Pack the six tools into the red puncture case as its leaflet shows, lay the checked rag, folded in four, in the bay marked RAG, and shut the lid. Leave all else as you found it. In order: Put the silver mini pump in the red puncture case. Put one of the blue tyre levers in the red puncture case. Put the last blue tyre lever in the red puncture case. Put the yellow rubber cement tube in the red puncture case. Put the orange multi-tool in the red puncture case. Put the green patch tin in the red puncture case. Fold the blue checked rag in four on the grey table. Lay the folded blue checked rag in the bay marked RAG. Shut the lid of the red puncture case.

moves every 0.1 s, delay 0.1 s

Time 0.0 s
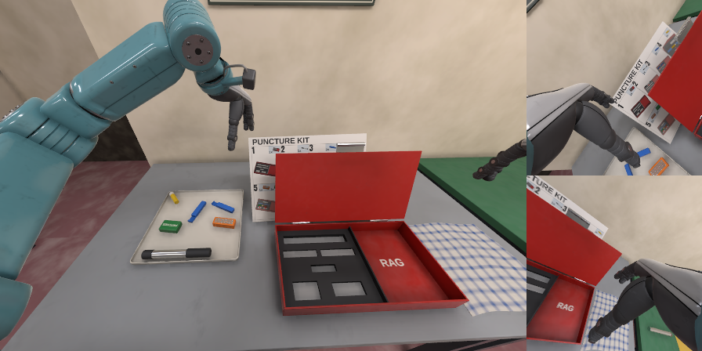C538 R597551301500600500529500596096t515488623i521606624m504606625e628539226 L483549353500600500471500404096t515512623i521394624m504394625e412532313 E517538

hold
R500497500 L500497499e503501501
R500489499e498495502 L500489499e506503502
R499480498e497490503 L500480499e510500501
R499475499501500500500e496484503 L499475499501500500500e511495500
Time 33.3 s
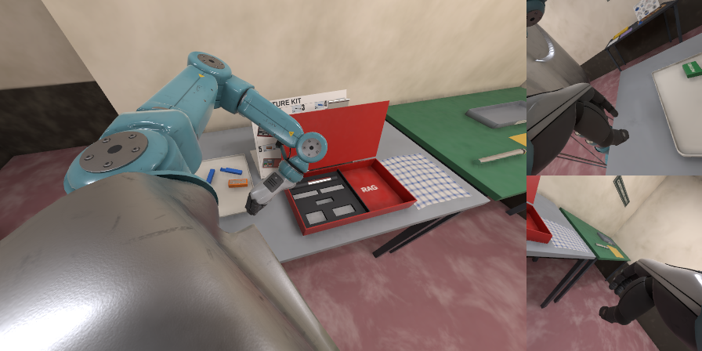C549 R632602243526594522573466559037t515521624i521573625m504573625e593563145 L492610314482598501570512570018t516477625i515430625m506457574e465541355 E557549

L475502506500472498500
L476502508500472498500
L476503511500472498500
L476503514501472498500
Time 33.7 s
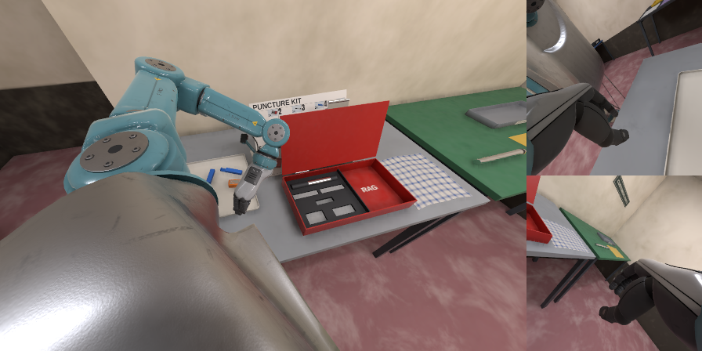C549 R632602243527594522573466559037t515521624i521573625m504573625e593563145 L482611317486599494536510593018t516477625i515430625m506457574e440542351 E557549

L476503517502472498500
L477504520502472498500
L477505523502472498500e460502469
L478505526502472499500e465504469
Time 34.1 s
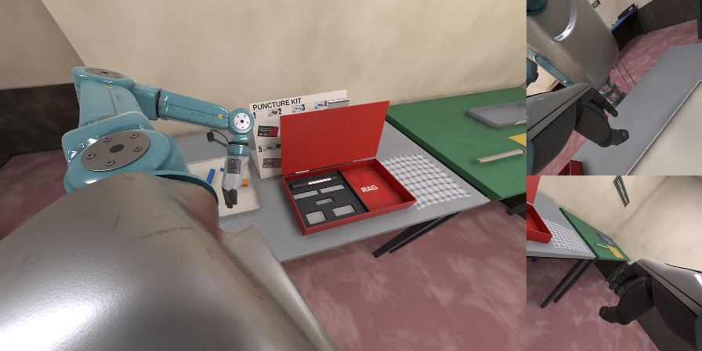C549 R632602243527594522573466559037t515521624i521573625m504573625e593563145 L472613325492599492494508600018t516477625i515430625m506457574e417542339 E557549

L478505529502472499500e472504471
L478505531502472499500e478504474
L478506532503472499500
L479506533503472500500
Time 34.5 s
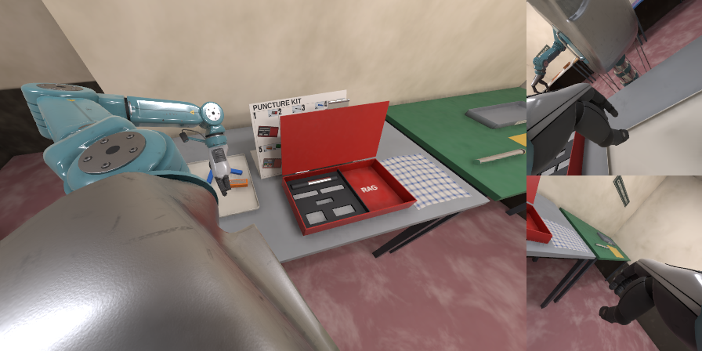C549 R632602243526594522573466559037t515521624i521573625m504573625e593563145 L463615337497600492454506589018t516477625i515430625m506457574e405544326 E557549

L479506533503472500500
L479507533503472500500e492505487
L479507534503472500500e493507488
L479507533503472500500e494506489
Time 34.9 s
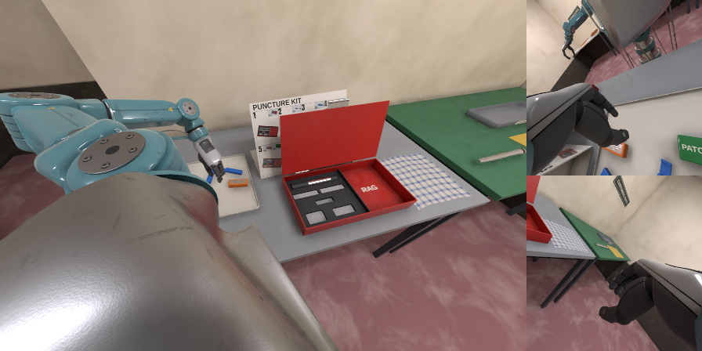C549 R632602243527594522573466559037t515521624i521573625m504573625e593563145 L453618352500600495422503562018t516477625i515430625m506457574e400545319 E557549

L479507532503473501500e496503493
L481507531502474501500e497504494
L483508528502477501500e498505495
L484509524502480501500
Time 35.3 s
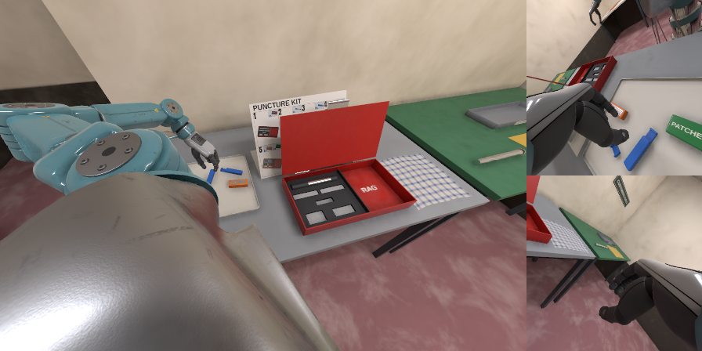C549 R632603243527594522573466559037t515521624i521573625m504573625e593563145 L445621365501600498404501527018t516477625i515430625m506457574e398547316 E557549

L489512518502485501500
L494519511501491500500
L497522505501495500500
L499519502
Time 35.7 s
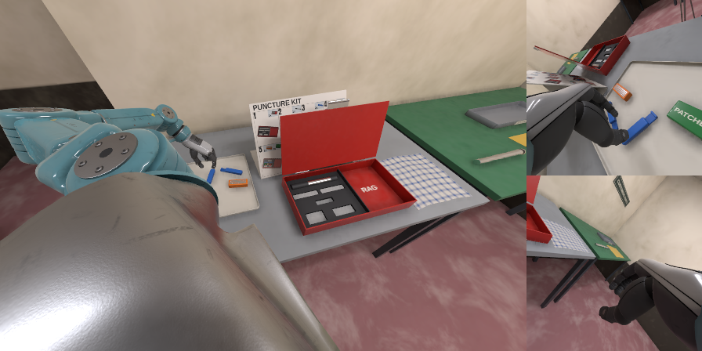C549 R632603243527594522573466559037t515521624i521573625m504573625e593563145 L441628372500600500400500508018t516477625i515430625m506457574e398550316 E557549

L500512500
hold
L500501500
hold
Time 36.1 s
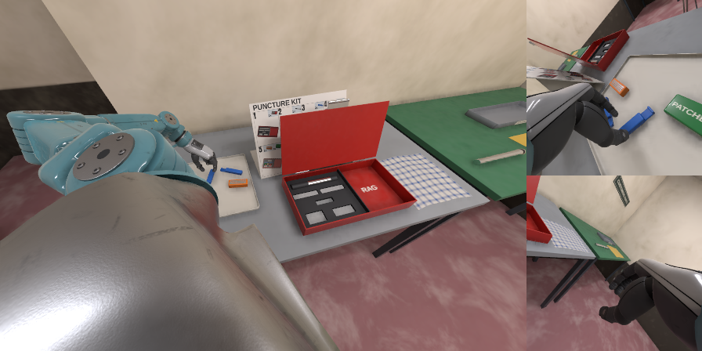C549 R632603243527594521573466559037t515521624i521573625m504573625e593563145 L440632372500600501400500507018t516477625i515430625m506457574e399551317 E557549

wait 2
L500507499
L500514498499499500500
L500516498e503509502
L500515499500499500500e502510499
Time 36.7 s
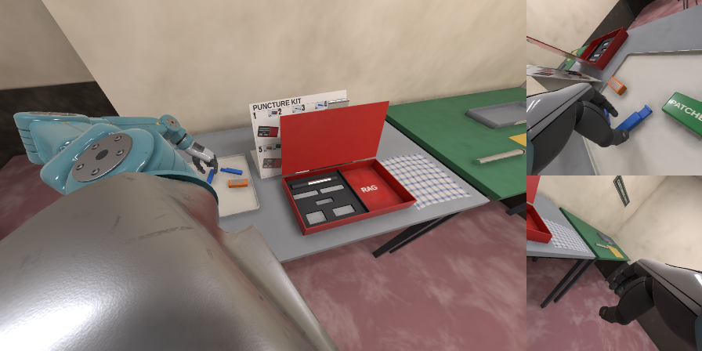C549 R632603243527594521573466559037t515521624i521573625m504573625e593563145 L441636372500600500400500506018t516477625i515430625m506457574e400552318 E557549

L500511499500499500500
L500508499
L500505500
L500503500
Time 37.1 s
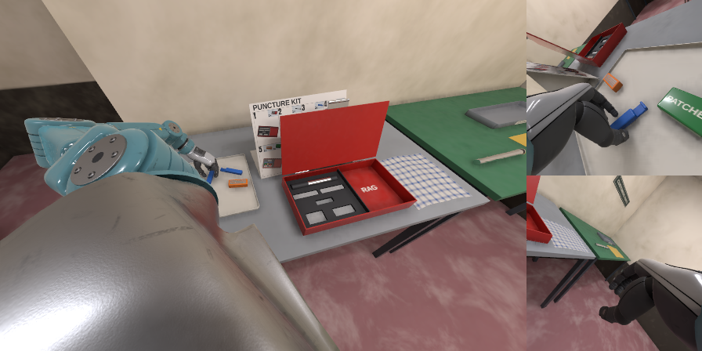C549 R632602243527594521573466559037t515521624i521573625m504573625e593563145 L441640371500600500400500505018t516477625i515430625m506457574e401556318 E557549

hold
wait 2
Lt500494500i500505500
hold
Li500505500
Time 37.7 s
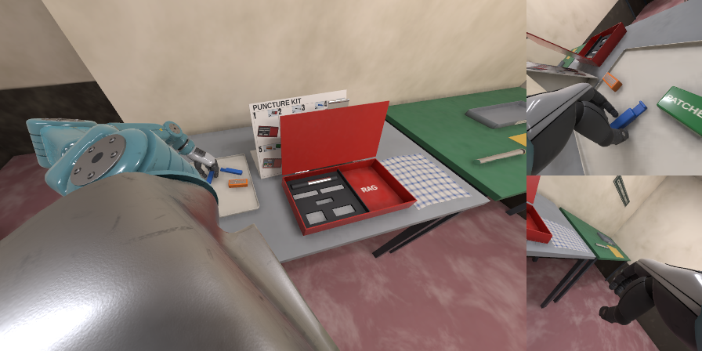C549 R632602243527594521573466559037t515521624i521573625m504573625e593563145 L441641371500600500400500505015t516474625i515433625m506457574e401556318 E557549

Lt499495500i500505500
Lt499496500i500505500
Lt499495500i500505500
Lt500496499i500504499
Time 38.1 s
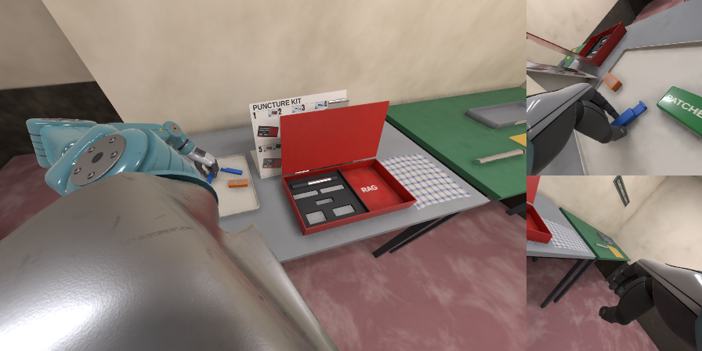C549 R632602243527594522573466559037t515521624i521573625m504573625e593563145 L441641371500600500400500505007t515469625i515437626m506457574e401556318 E557549

Lt501488496i502512496m500500498
Lt502481493i503519493m500500497
Lt502479492i503520492m500500497
L500493500t502479492i504521492m500500497
L500481500t502479493m500500497
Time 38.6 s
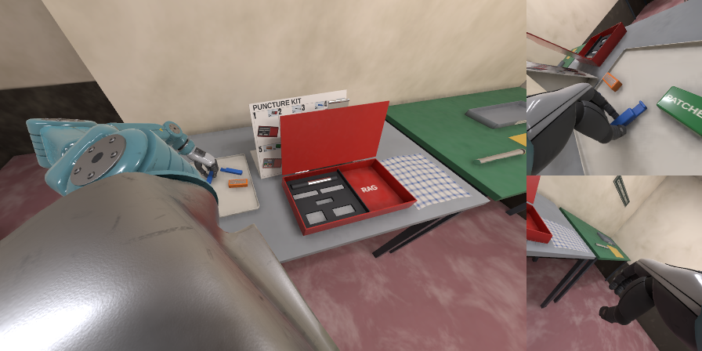C549 R632602243527594521573466559037t515521624i521573625m504573625e593563145 L441641371500600500400500505005t515468624i515439625m506456572e401556318 E557549

L502470497500502500500m500500497
L505462492500506500500m500500497e491484490
L511464484500513500500
L516474475500520500500m500500497
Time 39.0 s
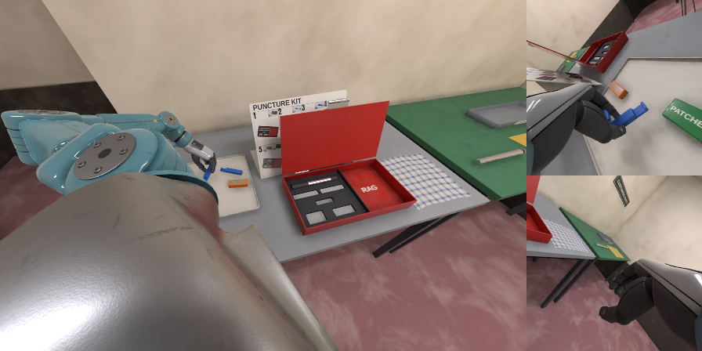C549 R632602243527594522573466559037t515521624i521573625m504573625e593563145 L442629370500600500400500509005t515467624i517439626m506456568e398550315 E557549

L520484470500525500500
L521489468499526500500t503480493m500500497e501495503
L522491468499526500500e502498504
L521491468500526500500
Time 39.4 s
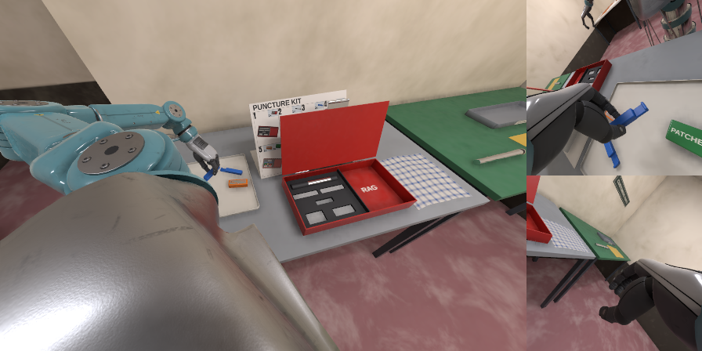C549 R632603243527594521573466559037t515521624i521573625m504573625e593563145 L449621358500600500409499541005t515467624i517439626m506456565e397546315 E557549

L521492468500526500500m500499499
L521493468499526500500
L521494469499526500500e508497514
L521494468499526500500e509501514
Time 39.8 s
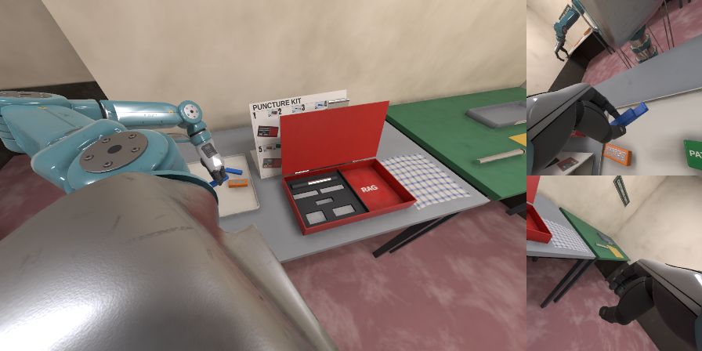C549 R632602243527594521573466559037t515521624i521573625m504573625e593563145 L458617344499600501431499573005t515467624i517439626m506455563e399543318 E557549

L521494469499525499500
L521494469499525500500t504480493
L521494471500526500500
L522495472500526500500
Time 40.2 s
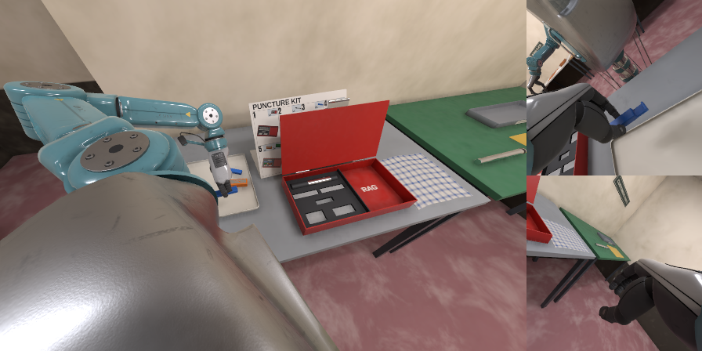C549 R632602243527594521573466559037t515521624i521573625m504573625e593563145 L467614331500600500464500593006t515467624i517439626m506455563e403542325 E557549

L522496475499525500500
L522496477499525500500
L523496480500526500500
L523496482500526500500
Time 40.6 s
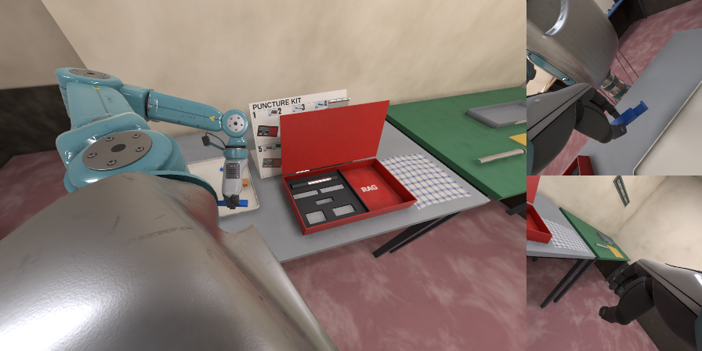C549 R632602243527594521573466559037t515521624i521573625m504573625e593563145 L477612320500600500501500600006t516467624i517439626m506455563e415542337 E557549

L524497485499525500500
L524497487499525499500e551496525
L524497490500526499500e554496520
L524497493500526500500e556496516
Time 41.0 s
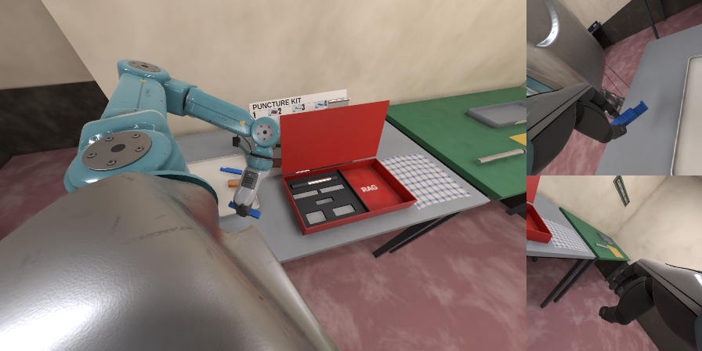C549 R632602243527594521573466559037t515521624i521573625m504573625e593563145 L487611313500600500539500592006t516467624i517439626m506455563e435542350 E557549

L525499494499525500500
L526499497500525499500
L526499499500525500500
L525499502500526500500
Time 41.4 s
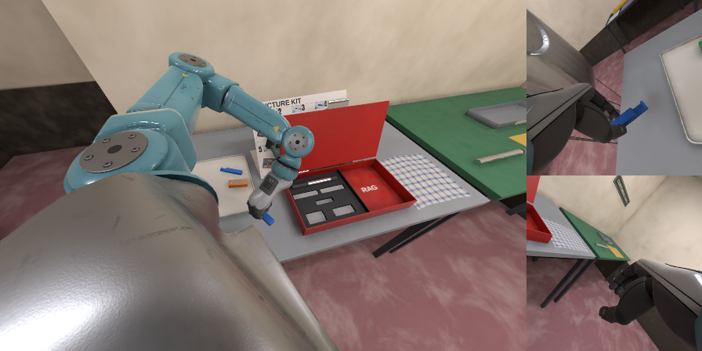C549 R632603243527594521573466559037t515521624i521573625m504573625e593563145 L498610310500600500571500571006t516467624i517439626m506455563e459541355 E557549

L526499505500526500500
L527500507501525500500t504479493
L527500509501525499500e538497492
L527501512500526499500e534496491
